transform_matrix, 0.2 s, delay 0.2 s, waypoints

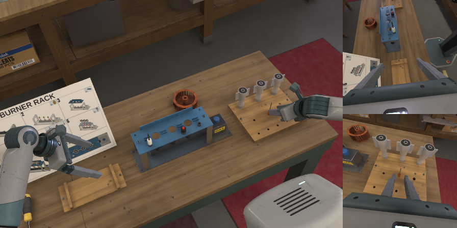R 607 -435 74, 64 3 -77, 5 -100 0, 31. L 633 296 197, 0 -56 -83, -100 0 0, 120. Base. Camera -32 235 1162, 58 -21 -78, -41 -91 -6
right matrix: 0.767 0.047 0.640 0.607 0.037 -0.999 0.029 -0.435 0.640 0.001 -0.768 0.074; gripper: 0.031
left matrix: 0.001 -1.000 -0.002 0.633 -0.829 0.000 -0.560 0.296 0.560 0.003 -0.829 0.197; gripper: 0.120
base: 0.000 0.000 0.000

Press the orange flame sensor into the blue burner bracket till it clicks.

right matrix: 0.768 0.046 0.638 0.607 0.035 -0.999 0.029 -0.432 0.639 0.000 -0.769 0.073
left matrix: -0.014 -1.000 0.002 0.633 -0.829 0.011 -0.559 0.296 0.559 -0.010 -0.829 0.197
base: 0.001 0.001 0.000
